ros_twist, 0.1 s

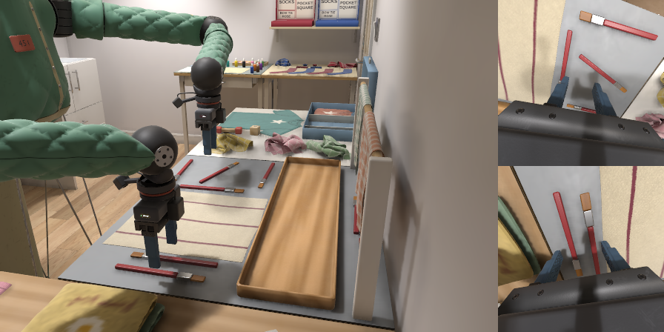R 625 -419 46, 0 0 -100, 10 99 0, 73. L 636 -4 112, -1 0 -100, 7 100 0, 45. Base. Camera 875 -1063 494, -11 92 -38, 99 11 -1

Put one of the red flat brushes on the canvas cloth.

right_twist: {linear: {x: 0.000, y: 0.000, z: 0.000}, angular: {x: 0.00, y: 0.00, z: 0.00}}
right_gripper: {position: 0.073}
left_twist: {linear: {x: 0.011, y: -0.097, z: -0.123}, angular: {x: 0.04, y: -0.02, z: -0.07}}
left_gripper: {position: 0.037}
cmd_vel: {linear: {x: 0.000, y: 0.000}, angular: {z: -0.01}}
